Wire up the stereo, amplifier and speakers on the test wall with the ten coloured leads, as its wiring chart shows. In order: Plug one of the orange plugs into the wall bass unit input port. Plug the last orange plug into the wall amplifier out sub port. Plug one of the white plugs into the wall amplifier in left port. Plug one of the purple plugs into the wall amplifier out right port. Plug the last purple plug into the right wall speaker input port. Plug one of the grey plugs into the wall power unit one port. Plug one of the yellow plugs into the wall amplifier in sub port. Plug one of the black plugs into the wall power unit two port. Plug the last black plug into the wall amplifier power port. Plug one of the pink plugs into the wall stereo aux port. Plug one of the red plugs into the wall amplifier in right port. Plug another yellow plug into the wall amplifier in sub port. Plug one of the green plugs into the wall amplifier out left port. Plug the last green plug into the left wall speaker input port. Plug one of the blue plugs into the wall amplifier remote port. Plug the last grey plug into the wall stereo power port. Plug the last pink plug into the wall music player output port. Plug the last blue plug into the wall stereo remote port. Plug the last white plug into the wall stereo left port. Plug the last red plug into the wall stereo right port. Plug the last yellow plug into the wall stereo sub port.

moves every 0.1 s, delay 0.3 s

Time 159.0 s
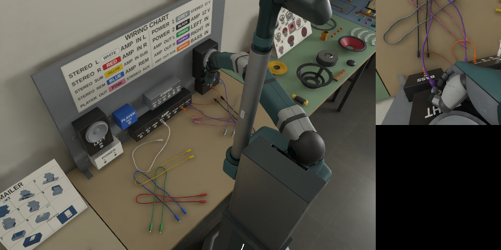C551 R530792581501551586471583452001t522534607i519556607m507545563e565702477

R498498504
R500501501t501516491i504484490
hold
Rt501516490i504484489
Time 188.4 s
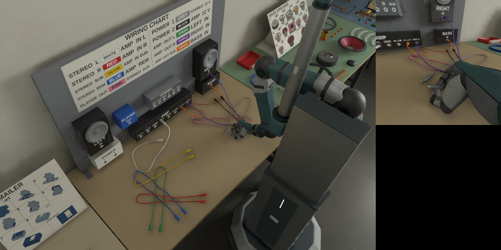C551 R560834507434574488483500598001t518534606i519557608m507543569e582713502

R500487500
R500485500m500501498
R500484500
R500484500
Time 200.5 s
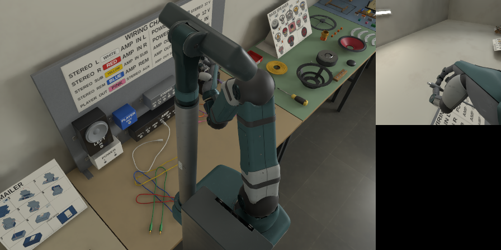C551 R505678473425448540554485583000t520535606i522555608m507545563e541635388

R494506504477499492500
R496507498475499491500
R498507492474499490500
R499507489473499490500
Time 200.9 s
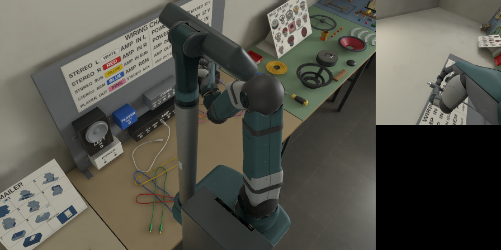C551 R502681477420466550553503585000t520535606i522555608m507545563e544631378

R499508489472499489500
R497508493472499489500
R495508497472499489500
R496508496473499489500
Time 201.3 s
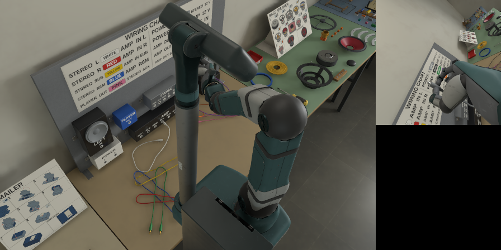C551 R501685474417499556553528580000t520535606i522555608m507545563e551627358

R498508490473499489500
R501509484473499489500
R503509479473499489500
R505509477472499489500
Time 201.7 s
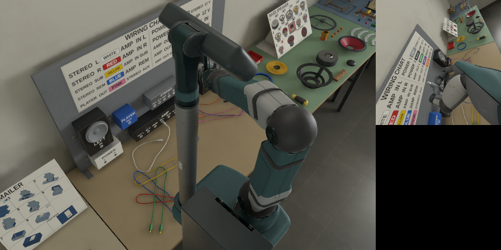C551 R499690471419533548558550565000t520535606i522555608m507545563e555627349

R504511475473498489500
R498519470477497490500
R490529467483496493500
R478538469494494498500
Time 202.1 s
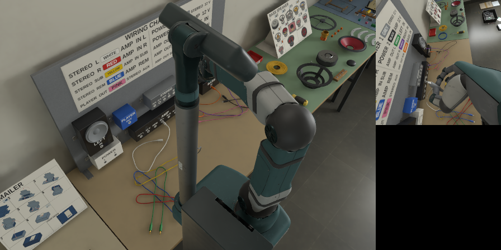C551 R501695461426561528566562542000t520535606i522555608m507545563e554627351

R468544473503493504500
R461545480508493507500
R456545487509493508500
R452543493510493510500
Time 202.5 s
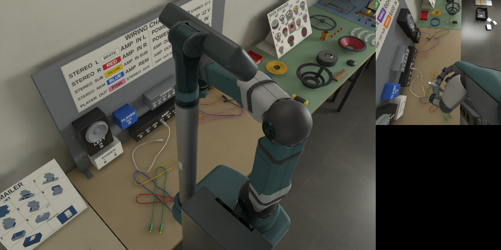C551 R495709447428569511568564536000t520535606i522555608m507545563e553627353

R450542495512494513500
R452538495515495517500
R454535494518495521500
R459533493519495522500
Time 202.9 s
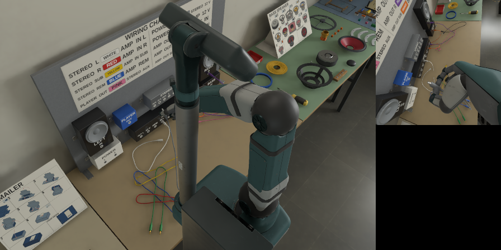C551 R475727443419557512554566552000t520535606i522555608m507545563e548628360

R463532490518495523500
R469532485517495524500
R474532480516495525500
R480532477515495526500
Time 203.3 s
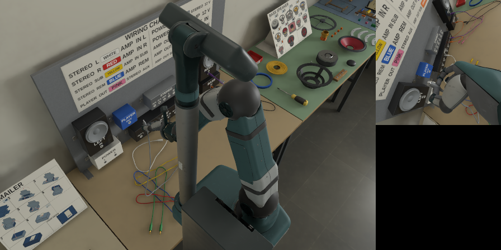C551 R456741441405528516531562572000t521535606i522555608m507545563e531633376

R485534475513495525500
R486540476506495518500
R486546480497495508500
R489543488488497496500
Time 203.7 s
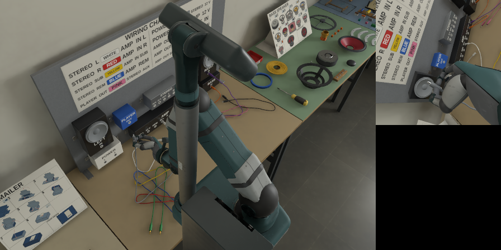C551 R444754433401489511504550586000t521535606i522555607m507545563e504655394

R492538496482499486500
R492533500480500480500
R490533502480501479500
R488532504481502479500
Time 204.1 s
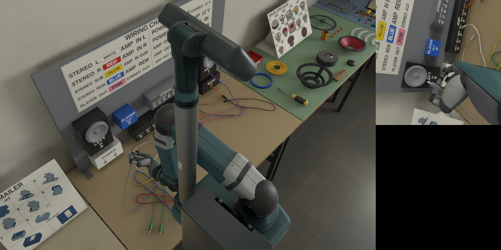C551 R439772426401485508498558582000t521535606i522555607m507545563e489677398

R486533506481502478500
R481537510481502478500
R476541513483503480500
R473541516487503485500
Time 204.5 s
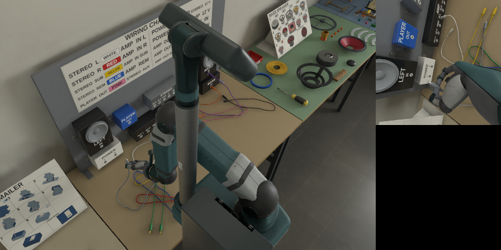C551 R434788428402517509519577561000t521535606i522555607m507545563e490672395

R472539518492502490500
R474534517494502493500
R476530517495502495500
R478524517497501497500
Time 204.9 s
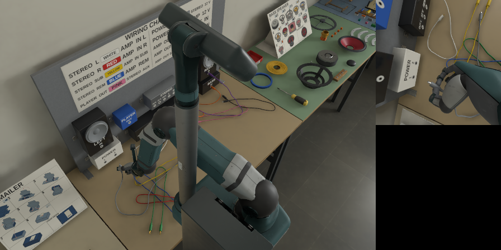C551 R422807433410542507541581542000t521535606i522555607m507545563e487678396

R481518517499501498500
R484512516499501499500
R487507514
R491504511
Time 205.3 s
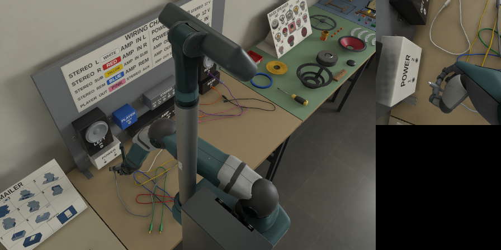C551 R412819441413549506547580536000t521535606i522555607m507545563e482694399

R495502508
R497501504
R499500502
R500500501
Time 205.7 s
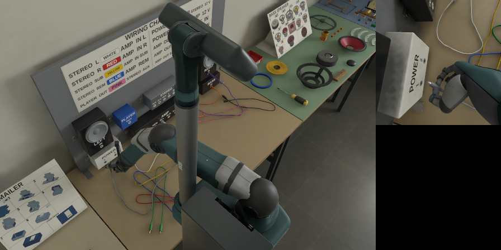C551 R406822446413550506548580535000t521535606i522555607m507545563e482703400

hold
hold
R507500493
R513500488501498500500
R511500490504493499500
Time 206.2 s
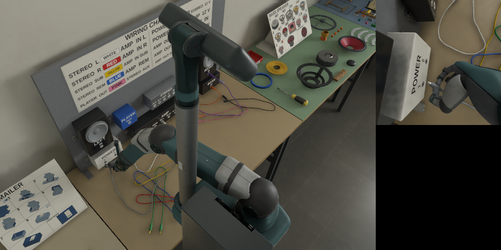C551 R406823447413549506548580535000t521535606i522555607m507545563e482704401

R507501494507488498500
R504502497509485497500
R503502498511483497500
R503501499512480496500
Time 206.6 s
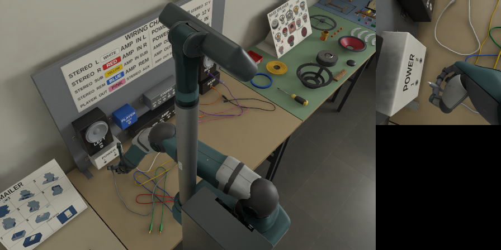C551 R409823443413550504547579540000t521535606i522555607m507545563e482701400

R504501498514479495500
R504502498514478495500
R503502498515479495500
R503501497515479495500
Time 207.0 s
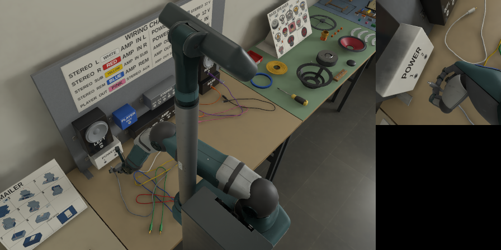C551 R411824442417555490537568563000t521535606i522555608m507545563e483701401

R503501497515479495500
R502502497515479494500
R502502497515479494500
R503501497515480494500
